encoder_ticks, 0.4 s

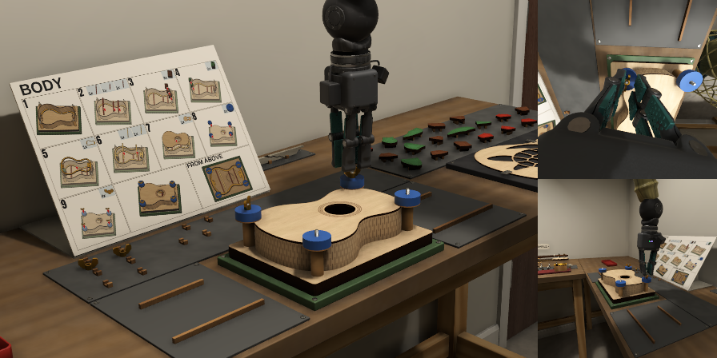R joints 146 -2 0 124 6 -23 113, 604 -214 1007, -1 1 -100, -88 47 1, 18. Torso joints 710. Base. Camera -67 938 1437, 56 -76 -33, -81 -58 -4
3711,2028,2043,3457,2117,1787,3333,18,710,0,0,2048

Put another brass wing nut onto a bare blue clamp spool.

3708,2023,2111,3396,2028,1732,3200,26,710,0,0,2048
